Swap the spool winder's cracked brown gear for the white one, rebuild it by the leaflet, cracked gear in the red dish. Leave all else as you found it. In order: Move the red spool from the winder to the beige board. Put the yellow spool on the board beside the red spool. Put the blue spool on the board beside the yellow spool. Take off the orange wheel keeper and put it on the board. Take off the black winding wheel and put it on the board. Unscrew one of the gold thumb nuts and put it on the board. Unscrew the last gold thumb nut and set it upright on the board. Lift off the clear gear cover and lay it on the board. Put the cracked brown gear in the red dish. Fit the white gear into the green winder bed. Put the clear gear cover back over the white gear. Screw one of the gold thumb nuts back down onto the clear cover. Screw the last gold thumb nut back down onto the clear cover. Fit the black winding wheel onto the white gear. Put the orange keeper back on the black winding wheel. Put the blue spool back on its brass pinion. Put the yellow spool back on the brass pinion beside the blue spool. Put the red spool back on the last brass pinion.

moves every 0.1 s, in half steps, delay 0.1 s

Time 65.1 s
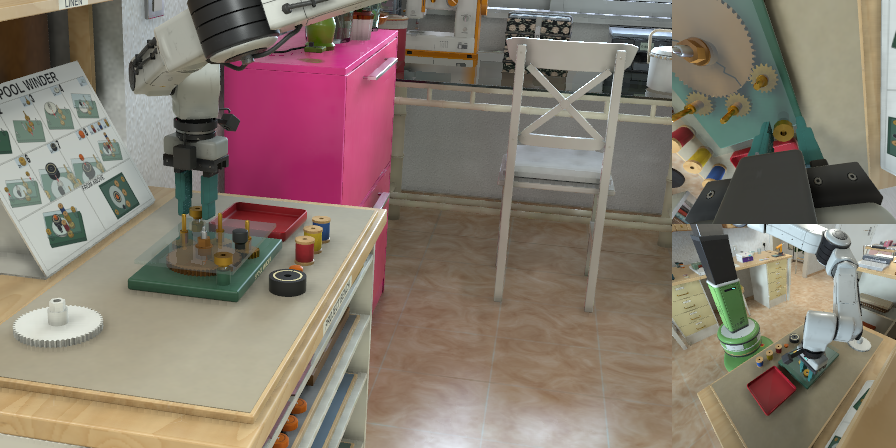C519 R446626623500600500423500564034e469535550

R500498500500612500500e495484503
R501500502500612500500
R500498500500612500500e494486506
R500498500500614500500
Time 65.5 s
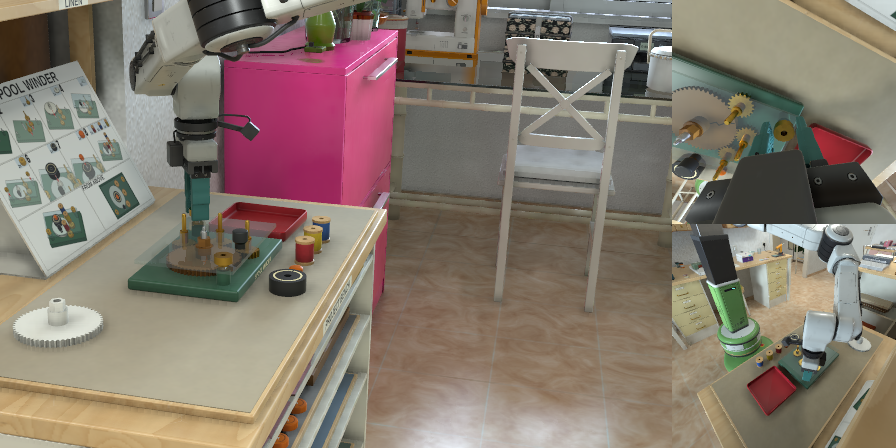C519 R446626623500600500486500599034e468532551

R500498500500614500500e496488505
R503500501500612500500
R500500500500612500500e496488505
R500500500500612500500
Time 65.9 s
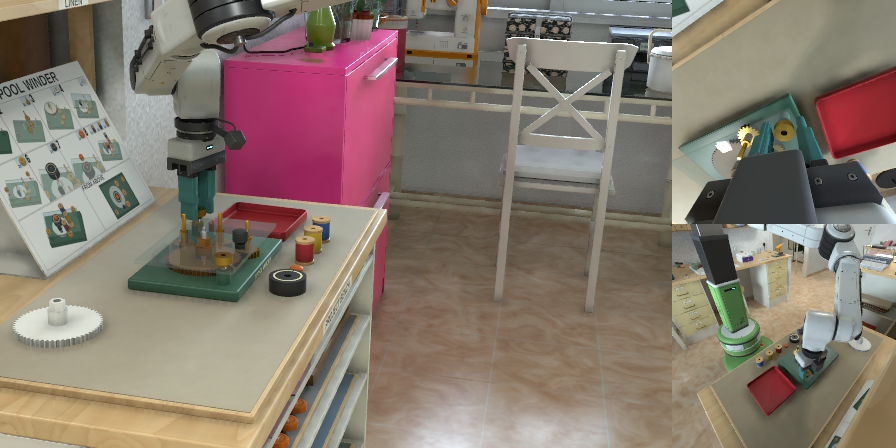C519 R446626623500600500564500577034e467530552

R500498500500612500500e496490505
R502500499500612500500
R500500500500614500500e498490504
R500500500500614500500
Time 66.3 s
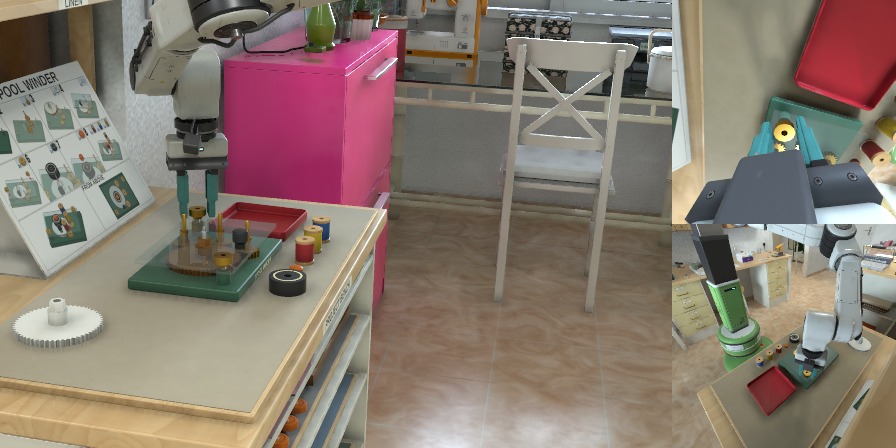C519 R446626623500600500600500504034e467528553

R500498500500612500500e498492504
R500500500500612500500
R500498500500612500500e498492504
R500498500500612500500
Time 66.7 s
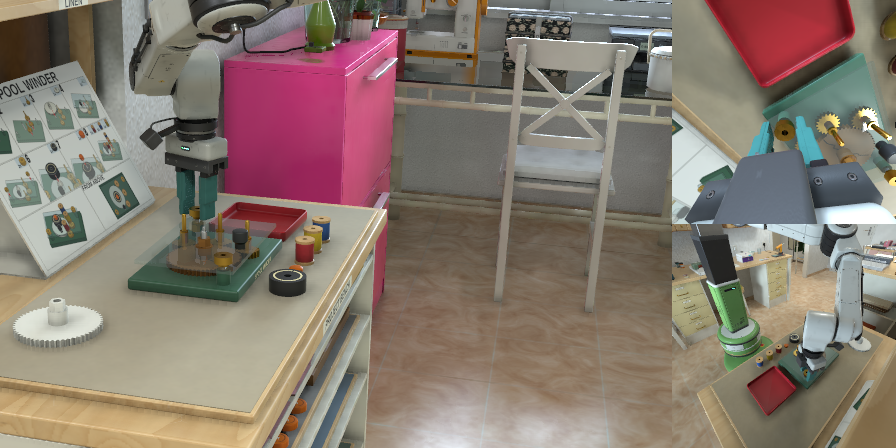C519 R446626623500600500570500428034e466527553

R500498500500614500500e498492504
R500500500500614500500
R500500500500612500500e498492501
R500500500502612499500
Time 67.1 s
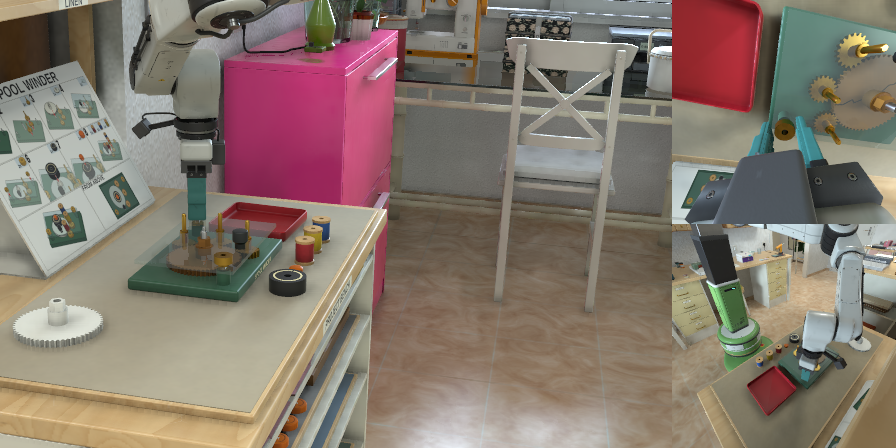C519 R446625623500600500493500400034e466526554

R500500500502612499500e498494501
R500498500500604500500
R500498500500566500500
R502500499500526500500
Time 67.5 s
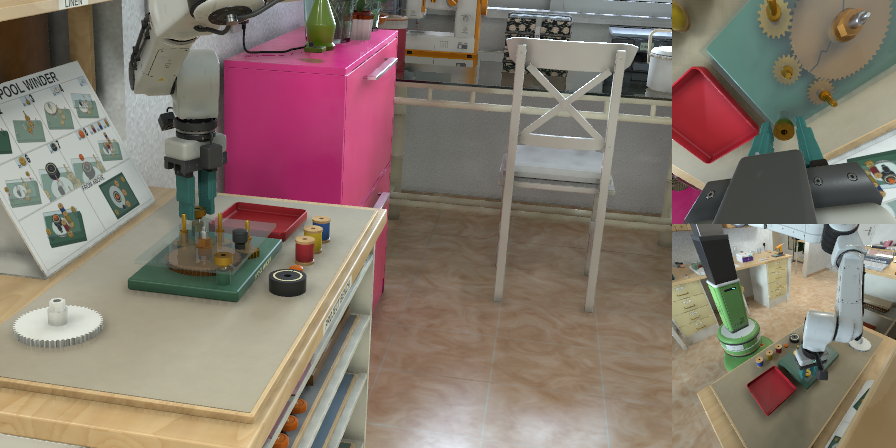C519 R446625623500600500431500428034e466525554

hold
R500498500500500500466
hold
R500500500
hold
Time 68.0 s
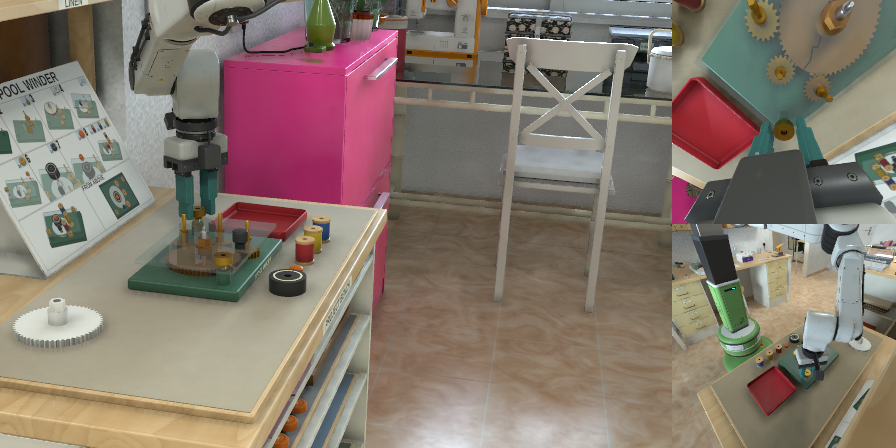C519 R446625623500600500429500430034e466525554

hold
hold
R500498500500492500500
R500498500500452500500e500496500
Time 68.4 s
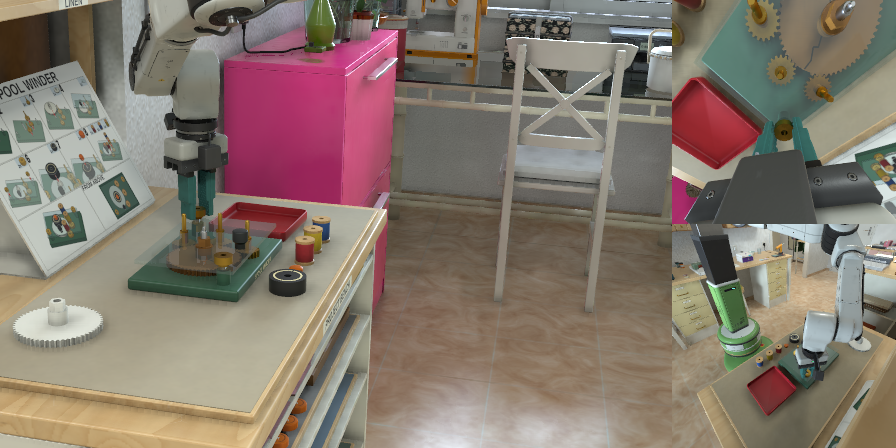C519 R446626623500600500434500425025e466525554

R500498500500412500500
R500498500500392500500e500502500
R500498500500388500500
R500498500498388501500e500500500
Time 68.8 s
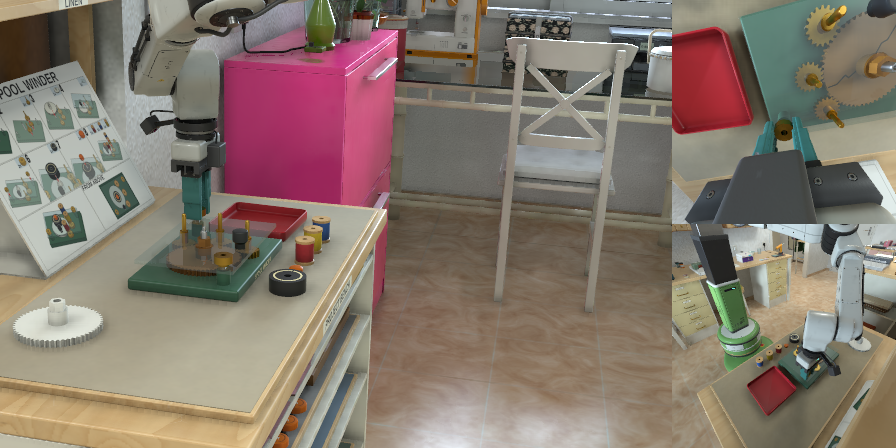C519 R446625623500600500507500400025e466526554

R500498500500386500500
R500498500500386500500e500502500
R500498500498388501500
R501498502500388500500
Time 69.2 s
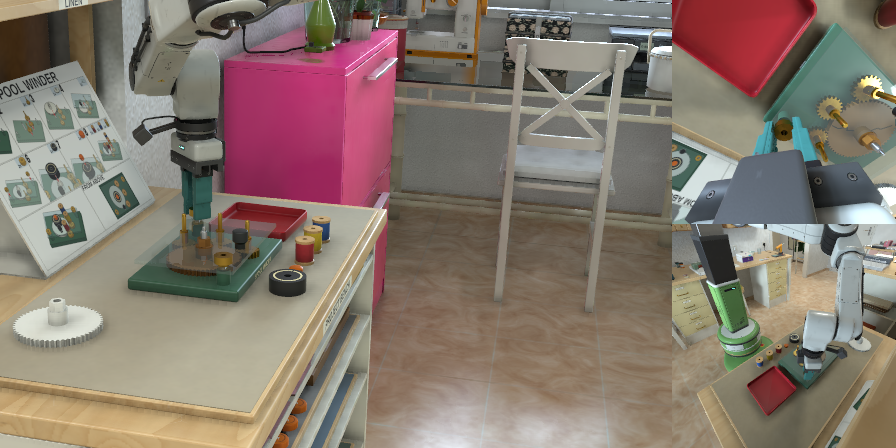C519 R446625623500600500579500438025e466527553

R501498502500386500500e502506499
R500498500500386500500
R500498500500388500500e500502500
R498498501499388498500
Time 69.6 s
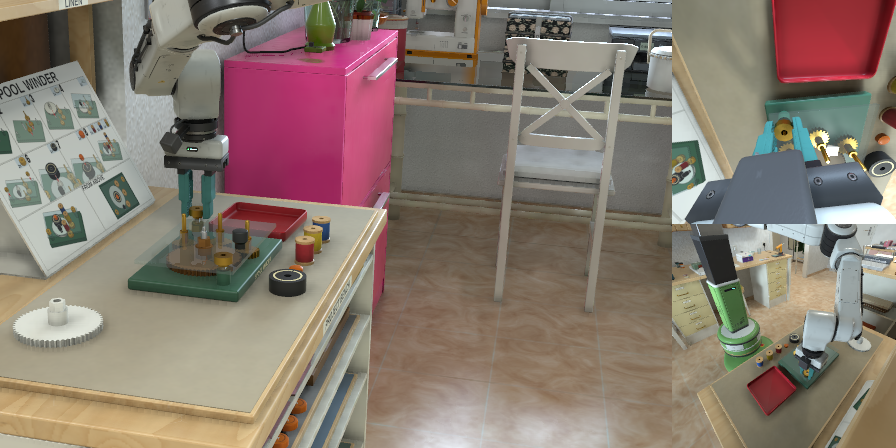C519 R446625623500600500600500507025e467528552

R499498503500388500500
R498498501500386500500e502508499
R498498501500386500500
R498498501500388500500e502504499
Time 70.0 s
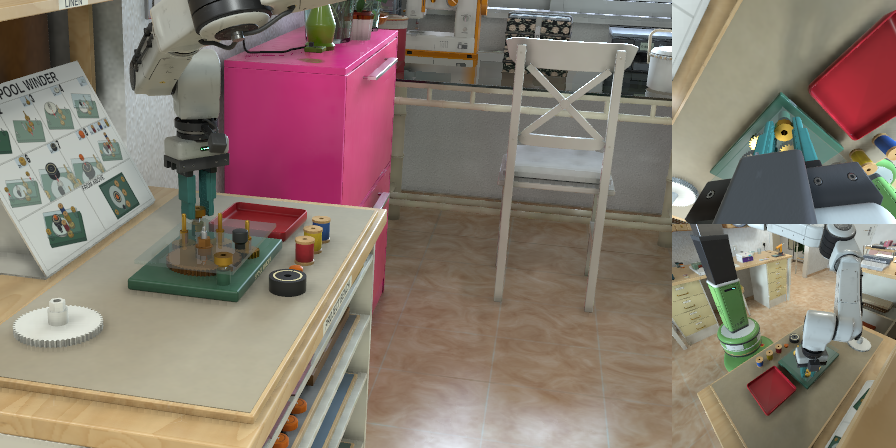C519 R447625623500600500561500579025e467530552

R498498501500388500500
R498498501500386500500
R498498501500386500500e504512495
R498498501500386500500
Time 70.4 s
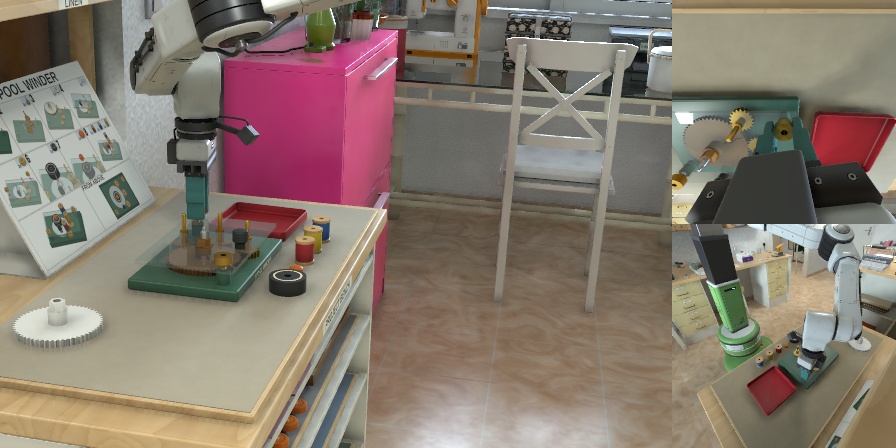C519 R447625623500600500483500598025e468532551

R498498501500388500500e503510498
R498498501500388500500
R498498501500386500500e504510495
R500498500500386500500
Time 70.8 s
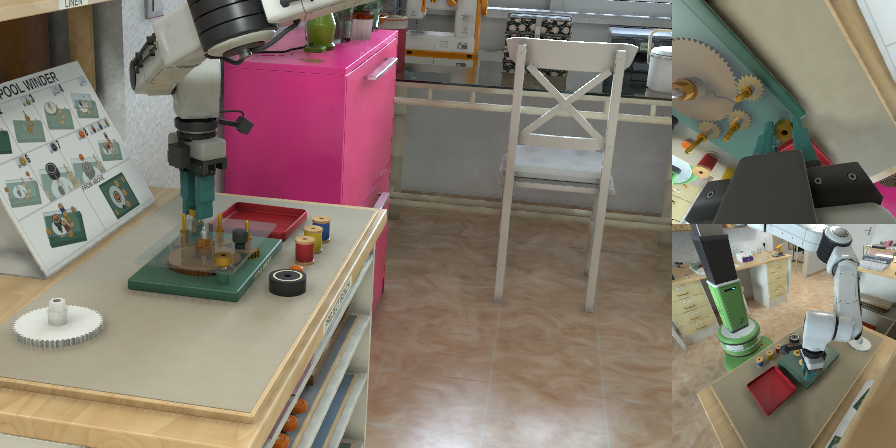C519 R447625623500600500415500553025e469535550

R500498500500396500510e505512497
R499498498500434500509
R500498500500474500500
hold
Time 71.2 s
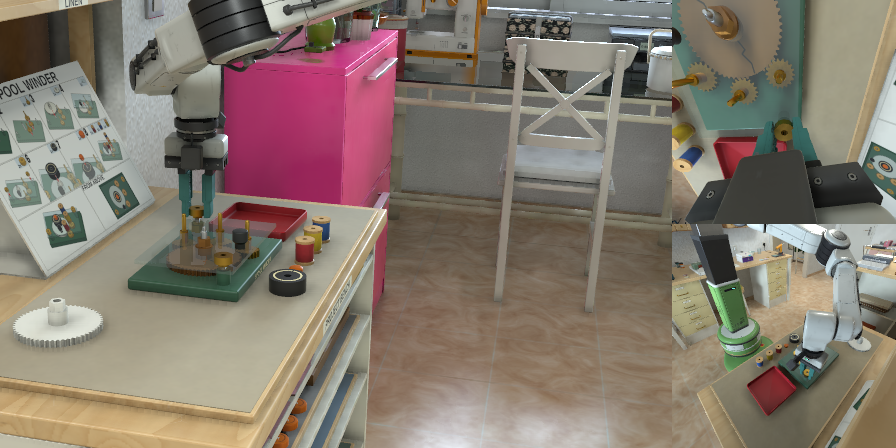C519 R446625623500600500400500505026e470537549

hold
R500500500
hold
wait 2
R502500499500548500500
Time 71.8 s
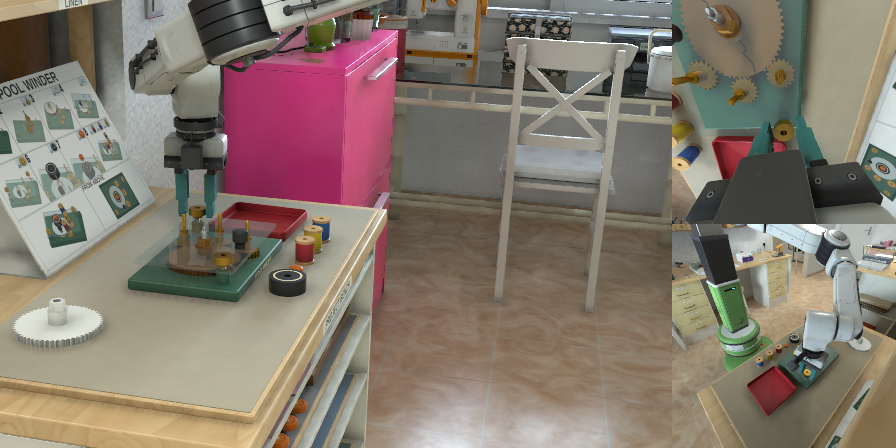C519 R446625623500600500400500505034e470537550

R502500499500594500500e493486504
R500498500500610500500
R500498500500612500500e493482507
R500498500500614500500
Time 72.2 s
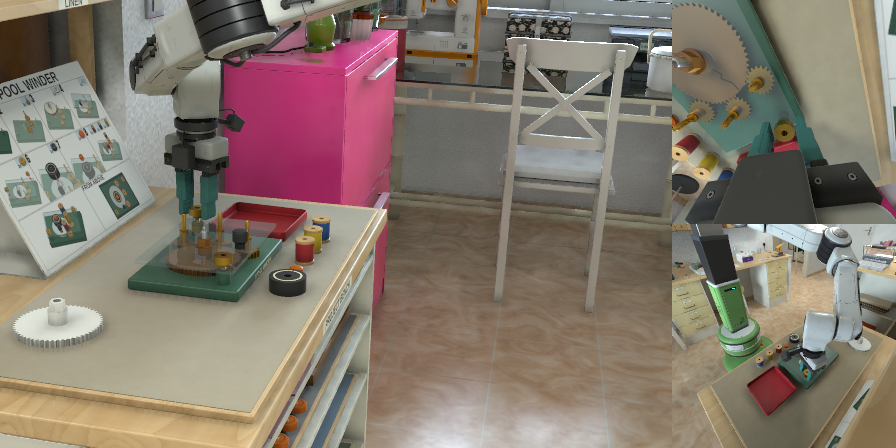C519 R446625623500600500430500572034e468534550

R500500500500612500500e496488505
R500500500500612500500
R500498500500612500500e494484506
R503500501500614500500
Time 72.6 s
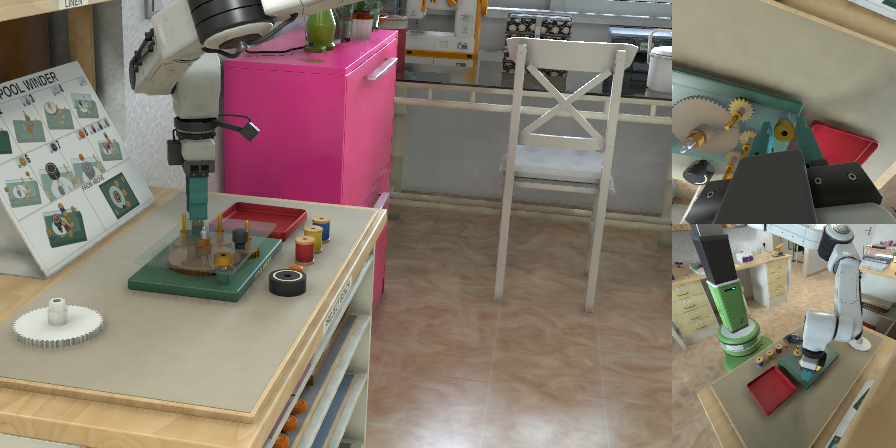C519 R446625623500600500496500600034e468531551

R500500500500614500500
R500500500500612500500e496488505
R500498500500612500500
R500498500500612500500
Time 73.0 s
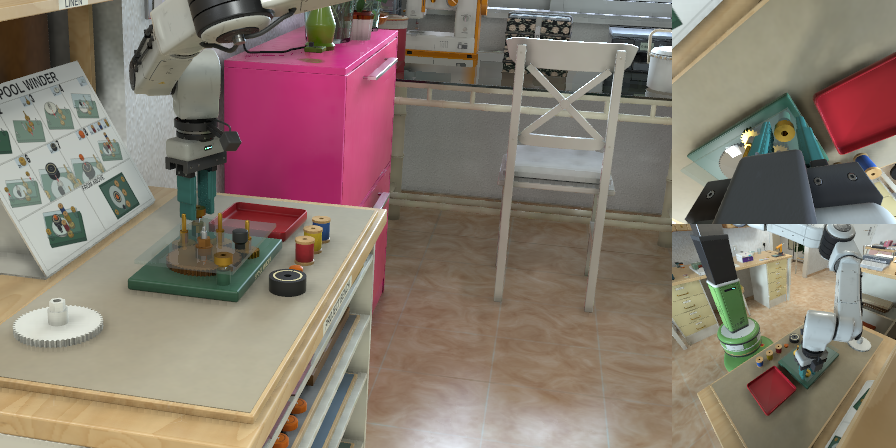C519 R446625623500600500579500561034e467529552

R500500500500612500500e498492504
R500500500500612500500
R500498500500614500500e498492504
R502498499500614500500
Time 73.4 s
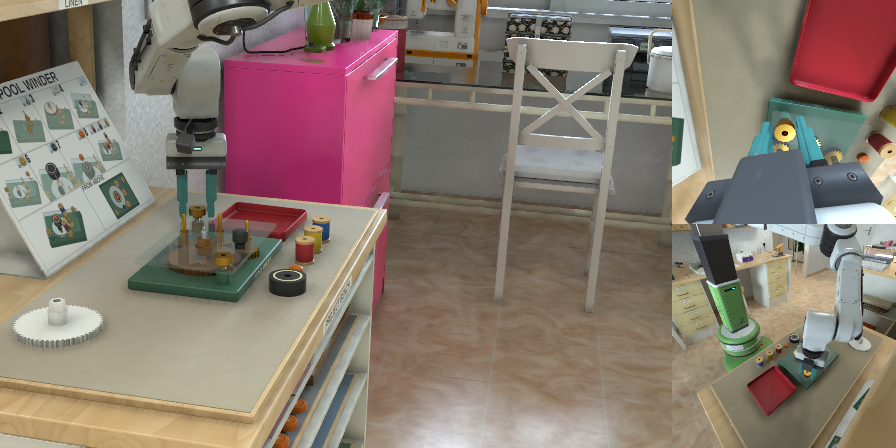C519 R446625623500600500598500483034e466528553

R500498500500612500500e498492504
R500500500500612500500
R500500500500612500500e498492504
R500500500500612500500
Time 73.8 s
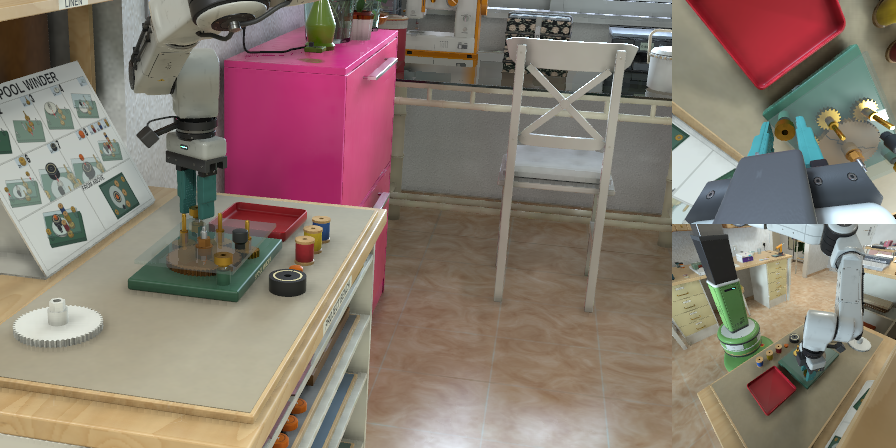C519 R446625623500600500562500421034e466527554

R500498500500612500500e498492504
R500500500500614500500
R500500500500614500500e498492501
R500498500502612499500
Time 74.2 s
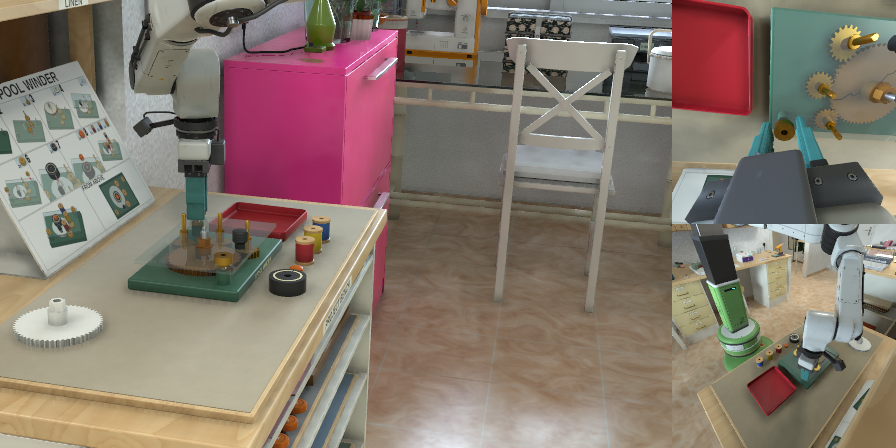C519 R446625623500600499482499402034e466525554

R500498500502604499500e498494501
R502500499500566500500
hold
R501500502500504500500
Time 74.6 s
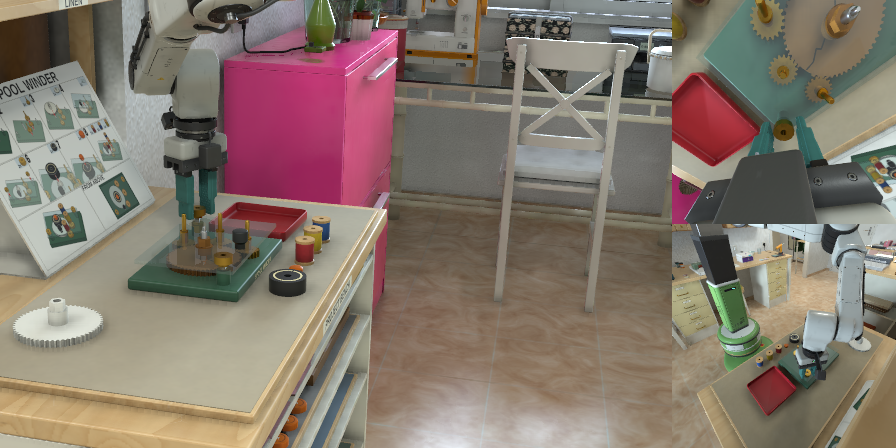C519 R446625623500600500430500429034e465524555

R500500500500500500466
hold
hold
hold
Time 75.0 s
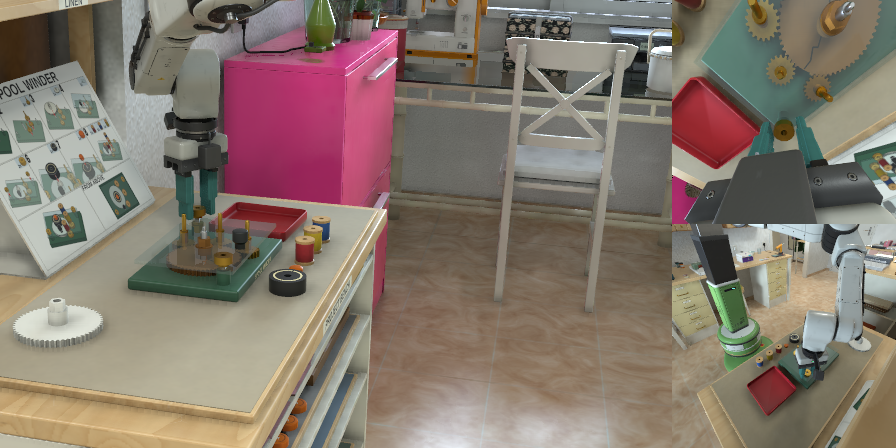C519 R446625623500600500429500429026e465525555

hold
R500498500
R500498500500492500500
R500498500500454500500
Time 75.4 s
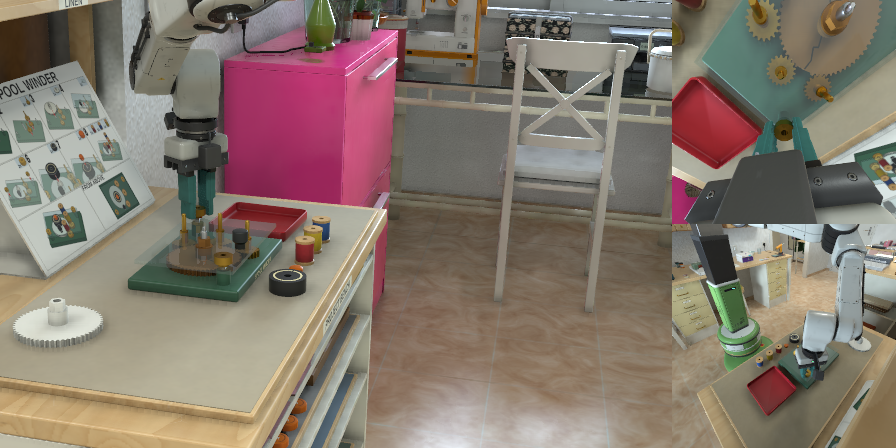C519 R446625623500600500431500428025e465525555

R500498500500412500500e502504496
R500498500500392500500
R500498500500388500500e501500497
R500498500500388500500
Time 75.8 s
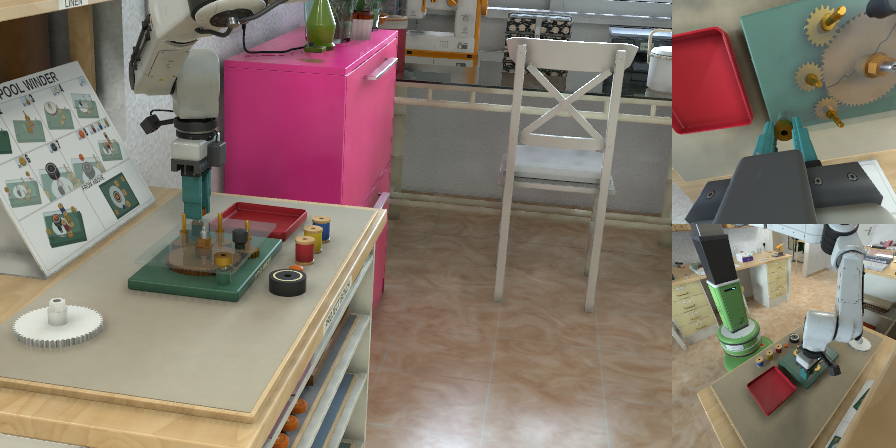C519 R446625623500600500497500400025e466526554

R500498500500388500500e500502500
R500498500500386500500
R500498500500386500500e500502500
R501498502500388500500
